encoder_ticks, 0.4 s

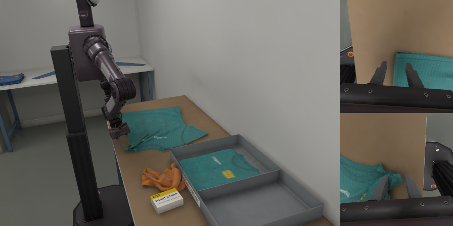R joints 33 63 -126 123 24 -57 -5, 149 -206 856, 23 0 -97, -97 -1 -23, 37. L joints 38 87 -123 117 12 -29 -4, 177 365 854, 27 0 -96, 96 1 27, 41. Torso joints 909. Base. Camera 13 -1600 1645, 26 88 -40, 95 -30 -5
2423,2763,617,3446,2318,1404,1995,37,2478,3033,648,3375,2188,1712,2004,41,909,0,0,2048

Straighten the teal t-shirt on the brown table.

2450,2862,770,3553,1948,1386,2210,50,2553,3139,744,3477,1913,1706,2067,50,909,0,0,2048
